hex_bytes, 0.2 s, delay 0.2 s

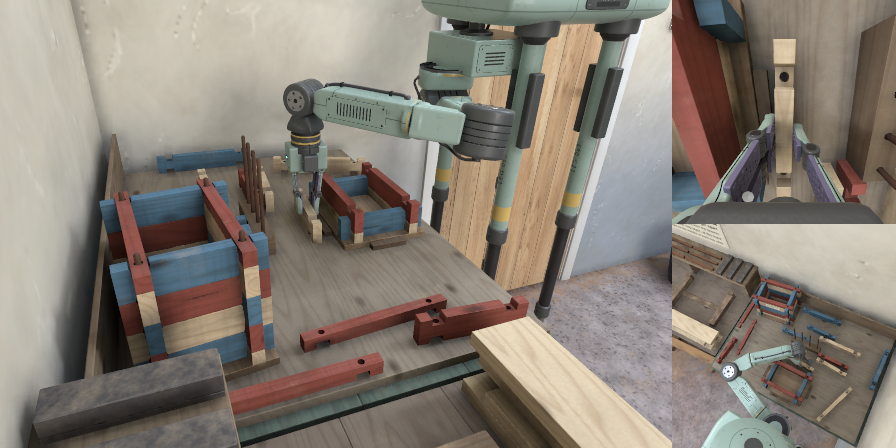R -62 475 984, 0 100 0, -96 0 -29, 19. Base. Camera 1340, 1 47 88, 100 -1 0

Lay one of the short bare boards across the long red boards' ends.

8027F56957FD80C895EB7800800800
